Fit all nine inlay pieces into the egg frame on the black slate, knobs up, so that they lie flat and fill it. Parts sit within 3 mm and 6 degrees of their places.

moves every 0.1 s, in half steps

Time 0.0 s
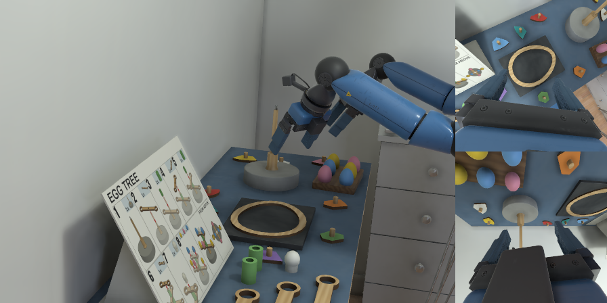C517 R577624733443582504501505400094e671589680 L538614644471586542581498559094e624589587

hold
B502495500
B507483501
B513470503
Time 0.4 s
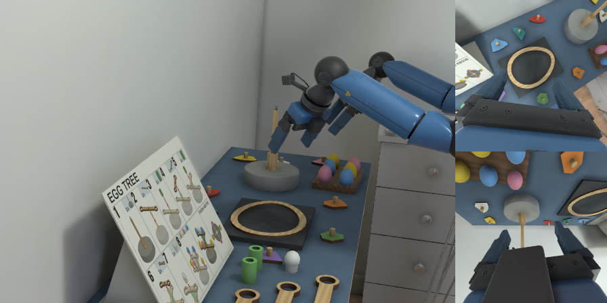C517 R577623735443582504501506400094e670589683 L538614645471585543581498559094e624589590

B515465503
B513470502
B507483501
hold
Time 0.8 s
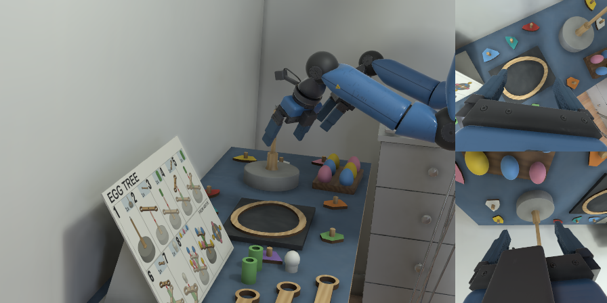C517 R574626752443582502502503400094e668589697 L536615663471586541580499560094e622589603

hold
L504496478
hold
hold
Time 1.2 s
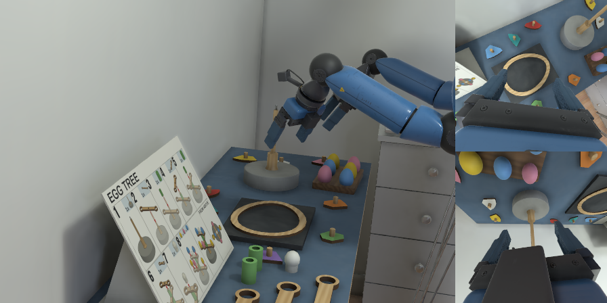C517 R574623746443582504502506400094e668589696 L537614656470585543580498560094e623589602

hold
hold
hold
hold
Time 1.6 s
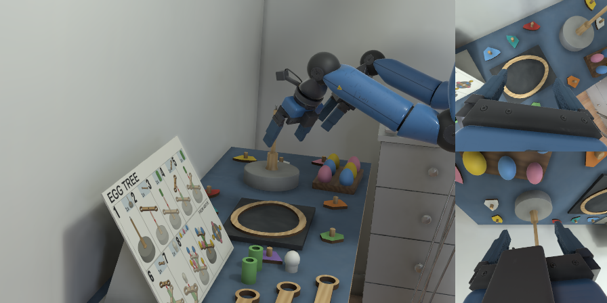C517 R574625749443582503502504400094e668589696 L536614660470586542580499560094e623589603

R495494503500500500460 L502496481 B500500500
R487494523500498500460 L501494475500498500500
R475492547499490498460 L498490461496492502500
R463488564498484496500 L497486441494488505500
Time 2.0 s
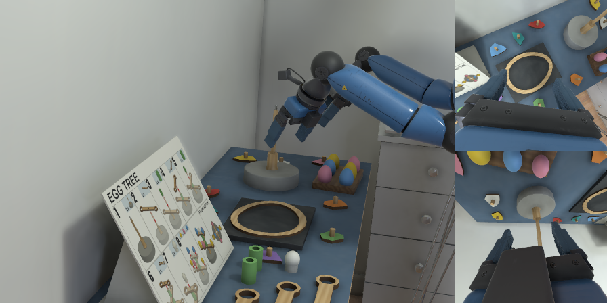C517 R570623755444583500507504400076e663589701 L536612651468586540578500563094e624589601

R455484575497480495460 L497484420492482506500
R453480578497476495460 L498482409491476505500
R451478579499474494500 L498482404489472505500
R452478581499474494500 L497482403488472506500
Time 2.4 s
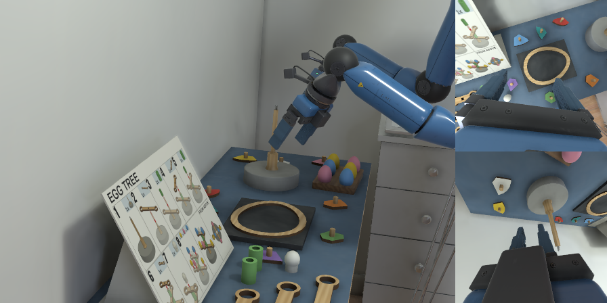C517 R559618773448585488525502403029e645586720 L535609631458587527565508576094e631589599

R454480577499476494500 L498482404488474504500
R457482574500478496500 L499480406487474502500
R464486561501484497500 L499480406487472500500
R473488548501490497500 L499482406487472500500
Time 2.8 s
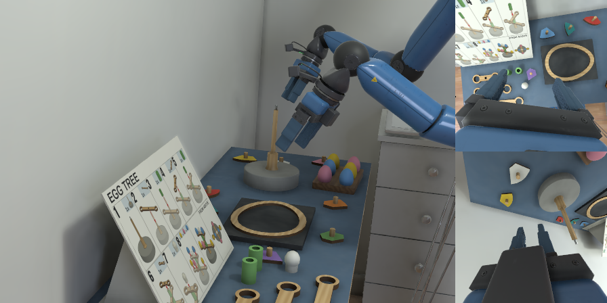C517 R551615787453586481539500408029e630576738 L535605613453588512551515585094e634589598

R482490532501494497500 L499482411488476499500
R490492516 L500484417490480498500
R496498506 L501486432493484499500
R499500503 L500488448496490500500
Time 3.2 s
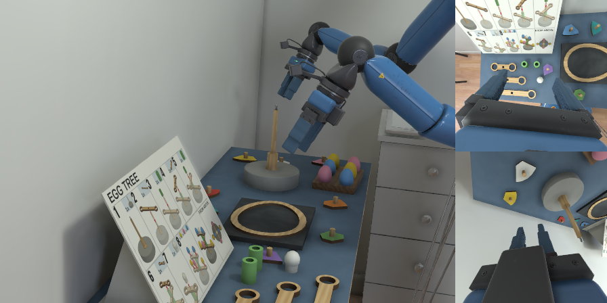C517 R549614792455587479541500409029e627572743 L535601594453588498536521591094e632589598

L501492466
L499496480497498499500
L500498491
hold
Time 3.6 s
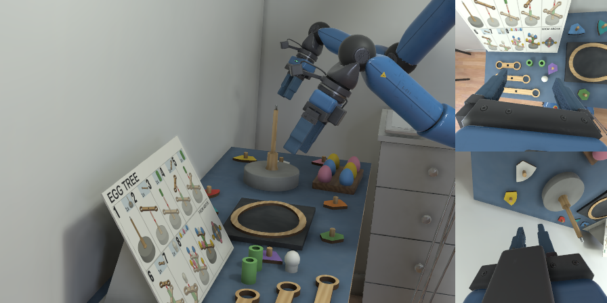C517 R549614792455587480541500409029e627572743 L535600590453588496535522591094e631589598

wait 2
R500506500e502508499 L500504500e500506500
R500516500e502518499 L500516500e500516500
R500526500e502530499 L500528500e500528500
R500536500e502538499 L500536500e500538500
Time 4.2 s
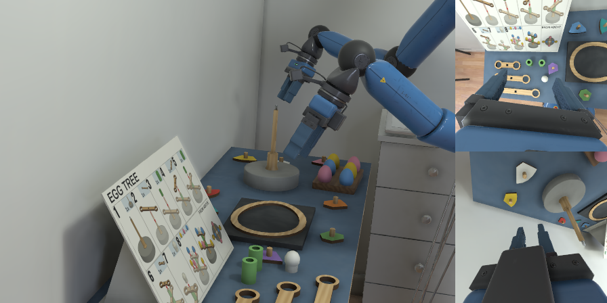C517 R549618792454587480541500409029e627575743 L535604590453588496535523591094e631593598

R500546500e502542499 L500544500e503542501
R500550500e502542499 L500550500e507542501
R500548500e502542499 L500548500e504540500
R502542499e502542499 L500542500e503540501
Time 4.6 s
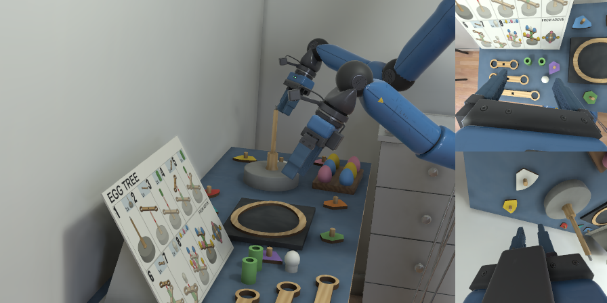C517 R548627792455587480541500409029e627584743 L535613590453588496535523591094e632602598

R502540499e502542499 L500540500e502540499
R500536500e500540500 L502538499e500540500
R500538500e500540500 L502538499e500540500
R500540500e500540500 L500540500e500540500
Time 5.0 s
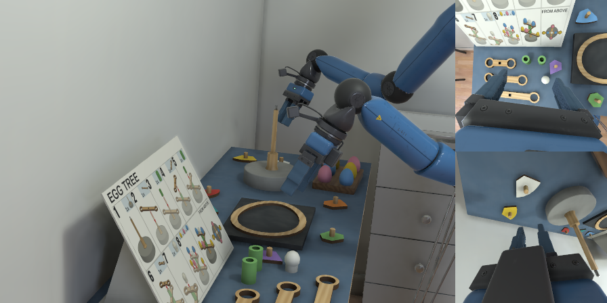C517 R549637792455587480541500409029e627594743 L535624590453588496535523591094e632611598

R500538500e500540500 L500538500e500540500
R500536500e500540500 L500538500e500540500
R500538500e500540500 L500538500e500540500
R500542500e502540499 L500540500e502540499
